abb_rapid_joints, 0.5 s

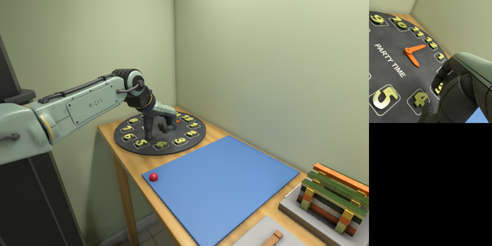R joints -81 -20 115 -5 -58 9, 138 365 915, 0 2 -100, 30 95 2, 20, tips 22 29 128, 23 84 130, 8 53 90, -13 48 80. Torso joints 827. Base. Camera 415 -185 1270, -28 85 -44, 95 32 0
MoveAbsJ [-80.5,-19.8,115.4,-5.4,-57.8,9.4], vmax, fine, tool0;
g_MoveTo 20.3;
Set_thumb [22.3,28.7,128.5];
Set_index [22.7,83.6,130.3];
Set_middle [8.1,52.6,89.6];
Set_ring [-13.2,48.4,79.6];
Set_torso [827.4];
Set_base [0.0,0.0,0.0];

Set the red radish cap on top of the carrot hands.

MoveAbsJ [-90.6,-26.6,119.4,-30.1,-68.5,53.7], vmax, fine, tool0;
g_MoveTo 20.8;
Set_thumb [22.3,28.6,128.5];
Set_index [23.2,82.9,130.8];
Set_middle [7.4,52.9,89.3];
Set_ring [-13.2,48.3,79.1];
